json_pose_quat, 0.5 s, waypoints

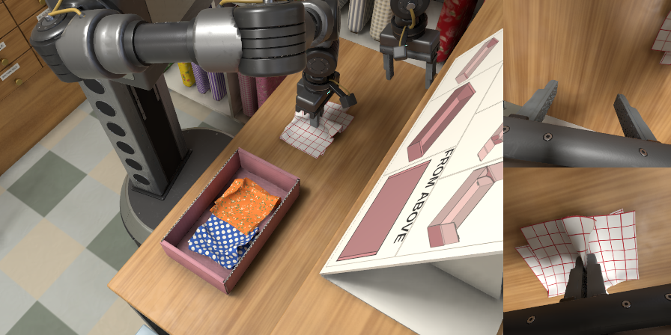R 456 -27 31, 0 0 -100, -22 -98 0, 3. L 629 92 112, 21 -4 -98, -95 22 -21, 80. Base. Camera 647 -710 887, -27 49 -83, 92 38 -8
{"right": {"position": [0.456, -0.027, 0.031], "rotation": [0.002, 0.994, -0.110, 0.000], "gripper": 0.003}, "left": {"position": [0.629, 0.092, 0.112], "rotation": [0.068, -0.621, 0.777, -0.080], "gripper": 0.080}, "base": [0.000, 0.000, 0.000]}

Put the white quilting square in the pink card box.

{"right": {"position": [0.457, -0.027, 0.062], "rotation": [0.002, 0.994, -0.110, -0.001], "gripper": 0.001}, "left": {"rotation": [0.069, -0.621, 0.777, -0.080]}}
